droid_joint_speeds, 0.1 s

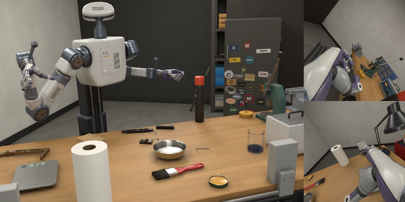R joints -20 32 91 138 73 -91 62, 279 -527 355, 78 31 -54, 41 -91 8, 96, tips 14 -36 107, 21 129 109, 4 128 111, -13 126 108, -30 121 88. L joints -64 12 41 142 142 9 -13, 304 442 219, 96 -27 -9, -27 -96 0, 15, tips 18 -26 107, 17 -68 108, 7 -43 74, -10 -40 66, -22 -39 59. Torso joints 827. Base. Camera 1503 -1202 619, -64 72 -27, 75 65 -4

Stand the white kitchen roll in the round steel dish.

[0.00, 0.00, 0.00, 0.00, 0.00, 0.00, 0.00, 0.00, 0.000, 0.000, 0.000, 0.000, 0.000, 0.000, 0.000, 0.000, 0.000, 0.000, 0.000, 0.000, -0.010, 0.027, -0.038, 0.00, 0.00, 0.00, 0.00, 0.00, 0.00, 0.00, 0.85, 0.000, 0.000, 0.000, 0.000, 0.000, 0.000, 0.000, 0.000, 0.000, 0.000, 0.000, 0.000, 0.000, 0.000, 0.000, 0.000, 0.000, 0.000, 0.00]
